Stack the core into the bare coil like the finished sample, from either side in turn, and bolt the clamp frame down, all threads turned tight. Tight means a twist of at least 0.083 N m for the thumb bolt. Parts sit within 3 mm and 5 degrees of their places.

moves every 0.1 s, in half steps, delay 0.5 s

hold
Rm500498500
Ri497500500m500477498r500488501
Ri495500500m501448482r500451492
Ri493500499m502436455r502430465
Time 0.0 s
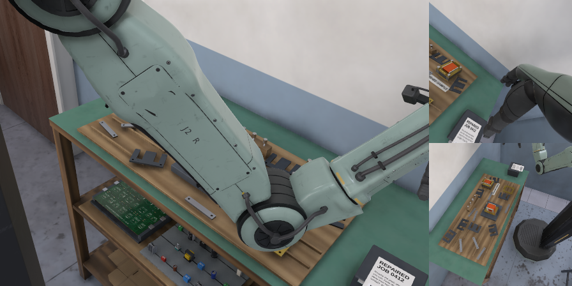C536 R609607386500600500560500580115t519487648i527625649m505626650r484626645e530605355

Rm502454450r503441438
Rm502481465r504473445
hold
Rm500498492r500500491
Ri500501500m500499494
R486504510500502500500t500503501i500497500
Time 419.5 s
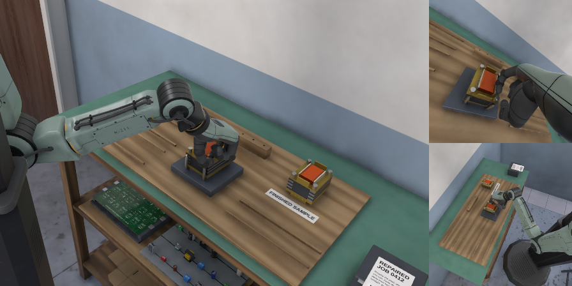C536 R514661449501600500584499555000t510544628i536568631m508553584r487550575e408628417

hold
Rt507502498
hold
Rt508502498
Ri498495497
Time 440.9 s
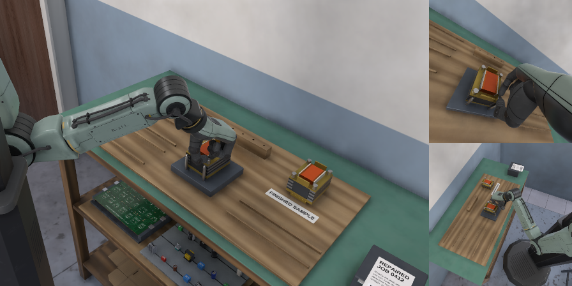C536 R512661450500600500585500553002t521541630i526569632m508554575r487552567e408629417

hold
Rm499500501
Rr500500501
Rm500500501
hold
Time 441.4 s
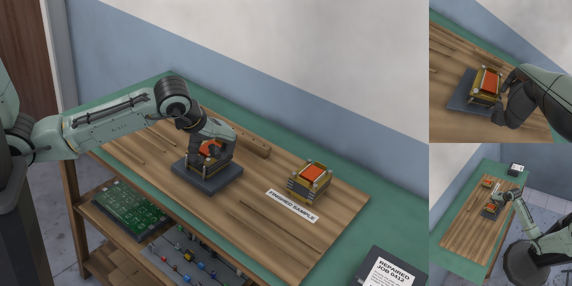C536 R512661450500600500585500552015t522532629i524580630m508552587r487549577e408629417

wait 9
R500500500500486500500
R500500500500472500500
R502500501500468500500
R502500501500468500500
R502498499500470500500
R500500500500470500500
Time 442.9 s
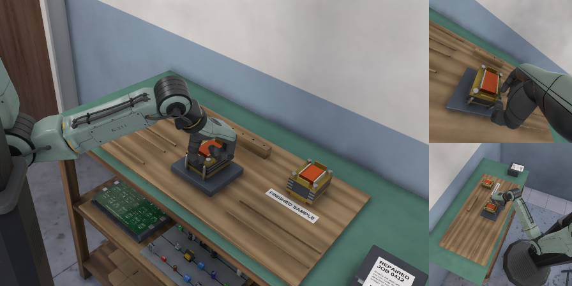C536 R512661450500600500584500554015t523532629i523581630m508552590r487549580e408629417

R501500502500468500500
R501500502501468502500
R501500502501468502500
R500500500500470500500
R498500501500470500500
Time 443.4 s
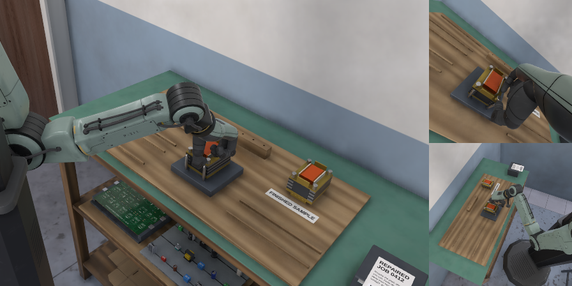C536 R512661450500600500567500575015t523532629i523581630m508552590r487549580e414628416

R495500504501470502500
R493500504501480502500i500499500
hold
hold
Rt499502500i500497500
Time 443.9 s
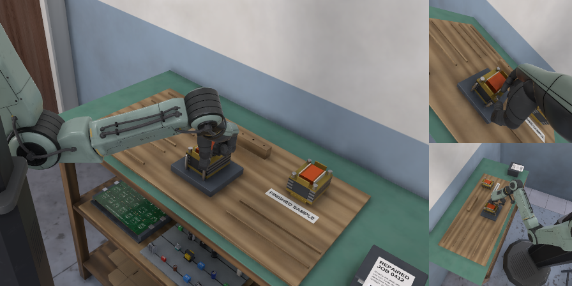C536 R513661450501600500538500592015t523532629i523581631m508552590r487549580e422625416

R491502505t500505500i501494499
R495502504i501494499
R497500503t500503500i501494500
R498500501500500500500i501495500
Rt500501500i501495500
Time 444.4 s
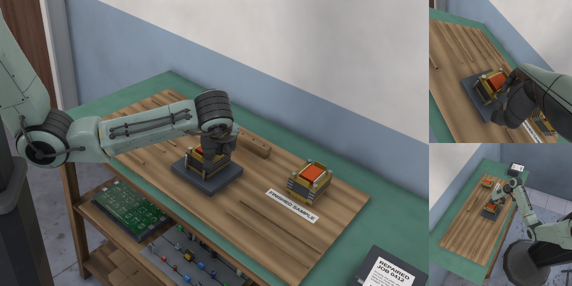C536 R514661450500600500528500596015t523532629i523581631m508552590r487549580e426624416

Rt500502500i501495500
Rt500503500i501495500
Rt500504500i500495500
Rt500504500i500495500
Rt500504500i500500499
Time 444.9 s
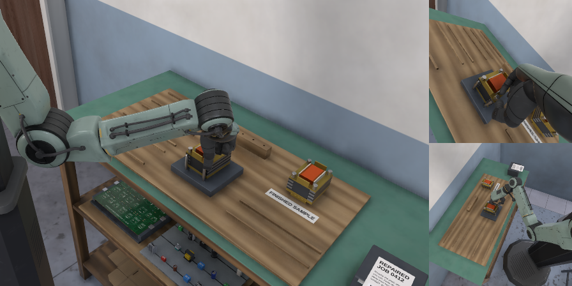C536 R513661450500600501528500596006t522537629i524572631m508552590r487549580e427624416

Rt500505499
Rt499500499i500498499
R500500500t500505497i501492497m500500498r500500498
Rt501511494i502486493m500499496r500500496
Rt502515492i503483490
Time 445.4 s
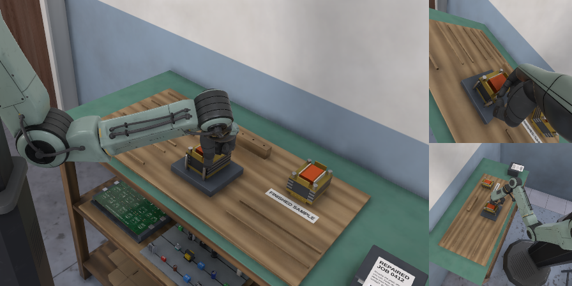C536 R513661451500600500528500596000t523542629i525566632m508552590r487549580e426624416

Rt502516491m500500496r500500496
Ri504483490m500500496r500500497
Rm500500496r500500497
Rm500500496r500501497
hold
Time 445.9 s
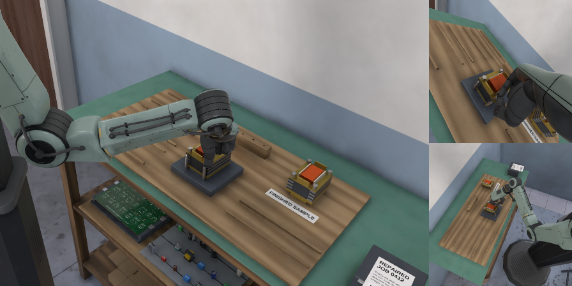C536 R513661450500600500528500596000t522543629i524566631m508552587r487549577e426624416

Rm500500496r500501497
hold
R500500500m500501497r500501497
hold
hold
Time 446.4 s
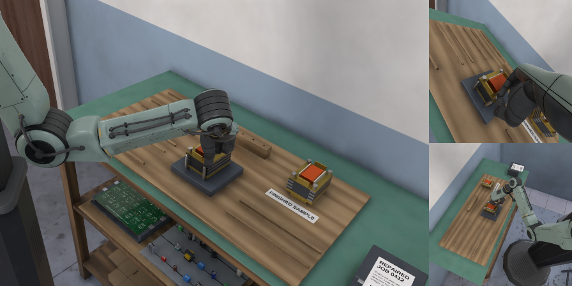C536 R513661450500600501528499596000t522543629i524566632m508552581r487549572e426624416

Rm500501499r500501499
hold
hold
hold
hold
hold
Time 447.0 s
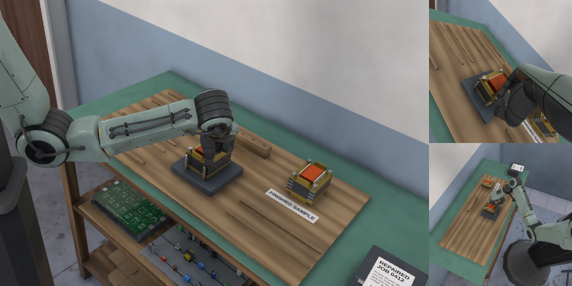C536 R513661451500600501528499596000t522543629i524566632m508553576r487551568e426624416

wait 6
R500500500500502500500
R500500500500506500500
R500500500500508500500
R500500500500508500500
R500500500500508500500
R500500500500508500500
R500500500500506500500
R500500500498506501500
R502500499498508501500
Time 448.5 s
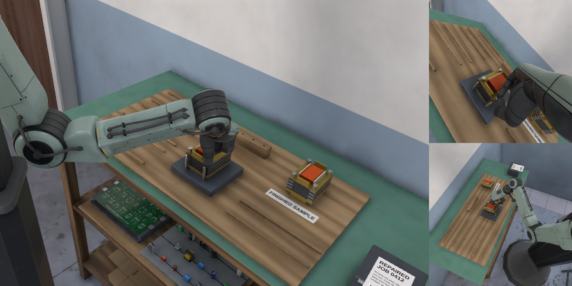C536 R513661450500600501532499595000t521543629i524566632m508554576r487552567e425624416

R502500499500508500500
R500500500500508500500
R502500499500508500500
R502500499500508500500
R500500500500508500500
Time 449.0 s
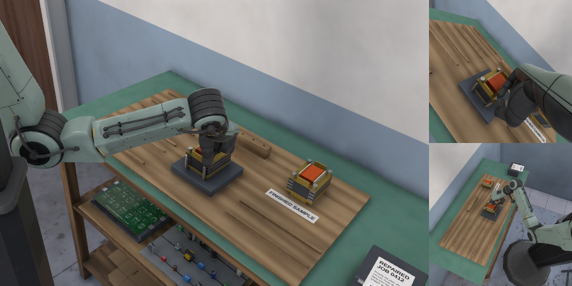C536 R513661450500600500539500592000t520543629i525566632m508554576r487552567e424625416

R500500500500508500500
R500500500500508500500
R500500500500506500500
R500500500500506500500
R500500500500508500500t506517491
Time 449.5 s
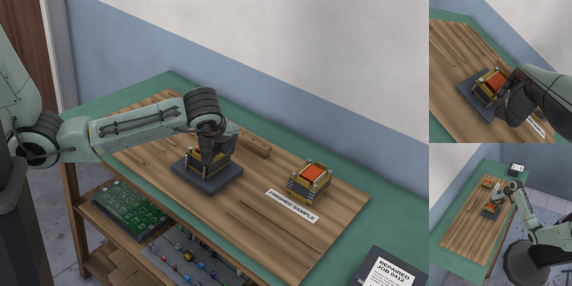C536 R513661450500600500545500589000t520543629i525566632m508554576r487552567e422626416

R500500500500508500500
R500500500500508500500
R500500500500508500500
hold
R500500500500502500500
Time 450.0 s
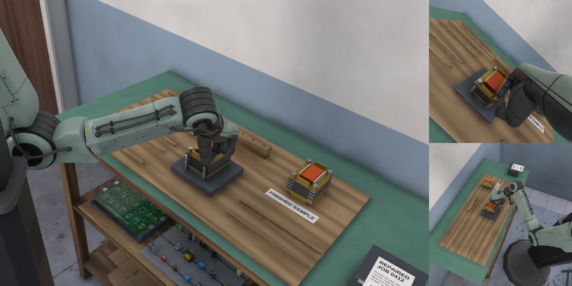C536 R513661450500600500551500586000t519543629i525565632m508554576r487552567e420626416

R500500500500504500500
hold
hold
R500500500500504500500
hold
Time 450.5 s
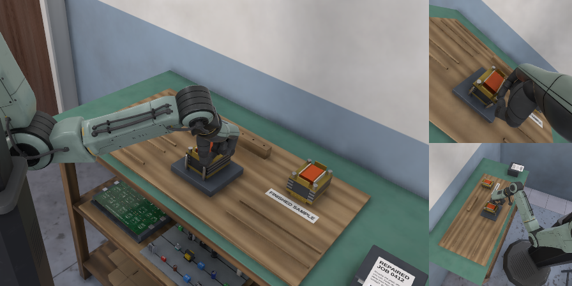C536 R513661450500600501556500583000t519543629i525565632m508554576r487552567e418626416

hold
R501500502499504498500
hold
R500500500500502500500
R501502502500502500500
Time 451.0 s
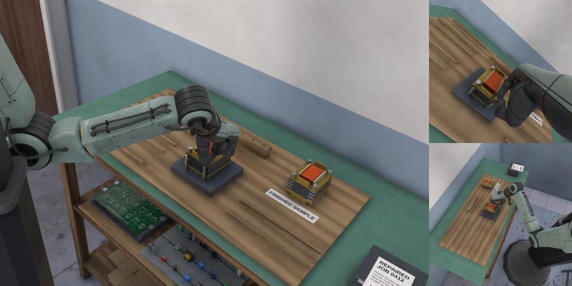C536 R513661450500600501558500581000t519543629i525565632m508554576r487552567e417627416

R501500502500504500500
hold
R501502502500502500500
R501502502500504500500
hold
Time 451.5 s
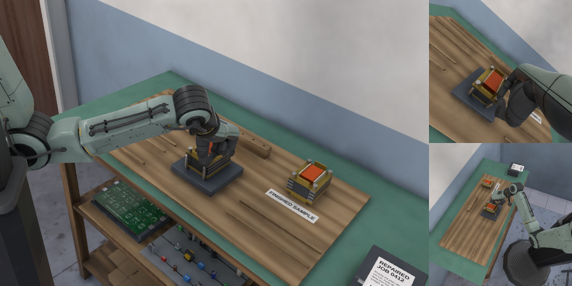C536 R513661450500600501560499580000t519543629i525565632m508554576r487552567e417627416

Rt507517490i503485490
hold
hold
R499500502t503509495i501492495
Rt499500500i499500500
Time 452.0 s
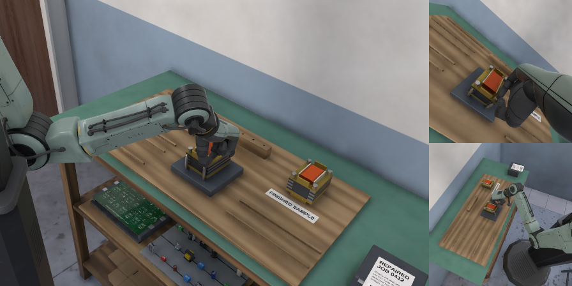C536 R513661450500600501562499578000t519543629i525565632m508554576r487552567e416627416

Rt499499500
Ri499501500
Rt500499500i499502500
Rt500498500
Rt501495500i500505500m500500501r500500501
Rt502493499i499510499m500499506r500498505
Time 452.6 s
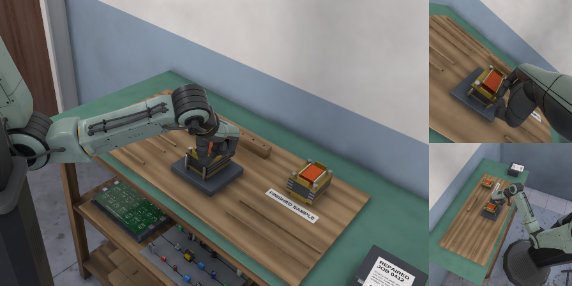C536 R513661450500600501562499578000t520542629i525565632m508554576r487552567e416627416

Rt502491500i499512499m500500507r500497508
Rt502493501i499509499m500500507r500497508
Rt501497500m500500507r500499506
Rt501500500m500499506r500500504
Rt500501499r500500503
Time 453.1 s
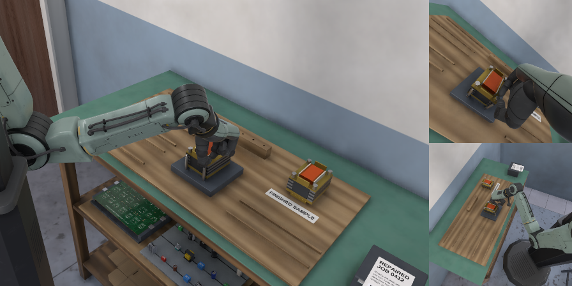C536 R513661450500600501562499578004t520538629i524569632m508554576r487552568e416627416

Rm500500502
hold
hold
hold
hold
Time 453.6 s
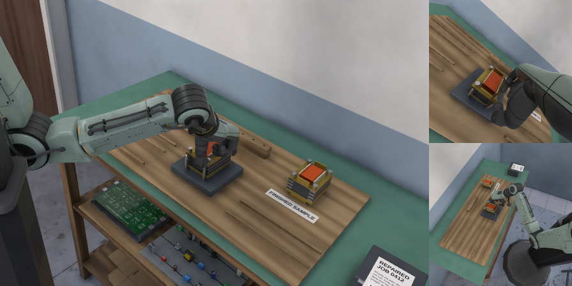C536 R513661450500600501562500578016t522531629i523580630m508552588r487548578e416627416

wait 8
R500500500500506500500
R500500500500512500500
R498500499500514500500
R498500499500514500500
R500500500500514500500
R500500500500512500500
R500500500500512500500
R500500500500514500500
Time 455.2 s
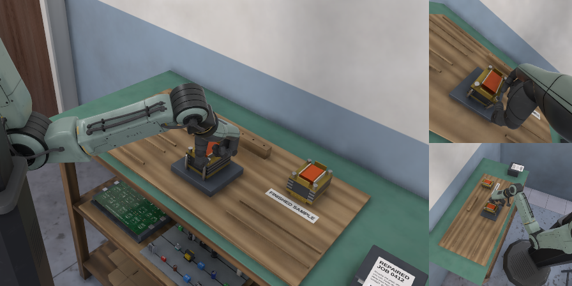C536 R513661450500600501566500575015t522532629i523580630m508553589r487548580e415627416

R498500501498514501500
R498500501499512498500
R499500498499512498500
R499500498500512500500
hold
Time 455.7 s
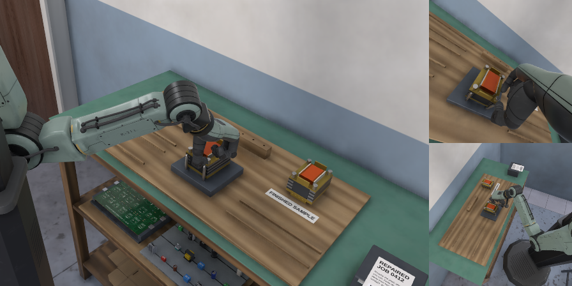C536 R513661450500600501575500566015t522532629i523580630m508553589r487548580e412628417

R501500502500502500500
hold
hold
Rt500502500i500498500
Rt500505500i500495500
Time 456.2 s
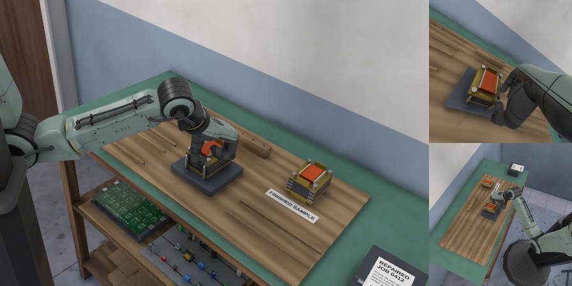C536 R513661450500600500583500556015t522532629i523580630m508553589r487548580e409628417

hold
Ri500495500
Rt500502500i500495500
Ri500495500
Rt500502500i501495500
Rt500503500i501495500
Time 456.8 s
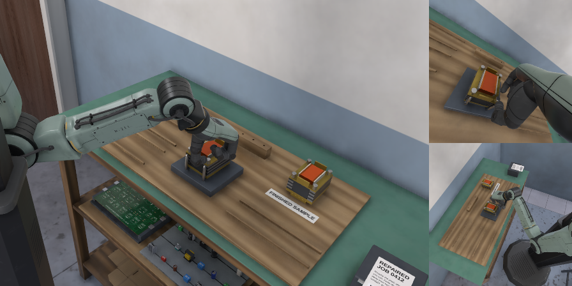C536 R513661450500600500583500555013t522534629i523578630m508552589r487548580e409628417

Rt500503500i500495500
Rt500504500i500495500
Rt500500499i500498500
R500500500t501504498i501497498m500500499r500500499
Rt501509495i501493495m500500496r500500497
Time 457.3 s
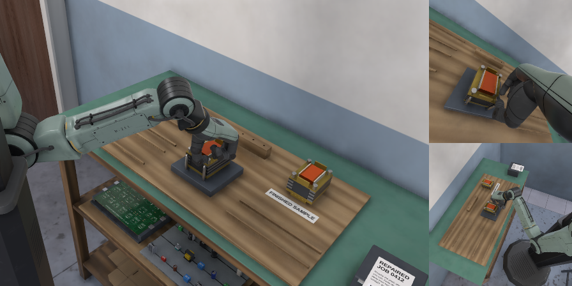C536 R513661450500600500583500555004t522538629i524570631m508552589r487548580e409628417

Rt502514493i503489492r500500496
Rt502516492i503488492m500500496
Rt502518492i502485491m500500496r500500497
Rm500500496r500500497
Rm500500496r500500497
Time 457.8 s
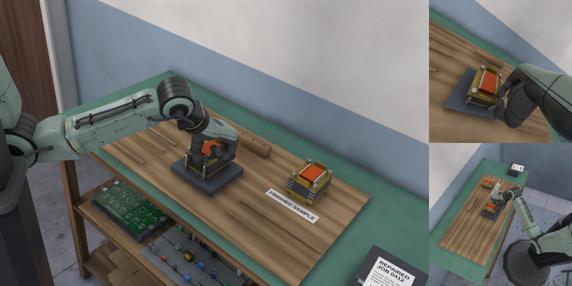C536 R513661450500600500583500555000t522540629i525565630m508553589r487548579e409628417

Rm500500496r500501497
Rt503517491m500500496r500501497
hold
Rm500501497r500501497
R500500500
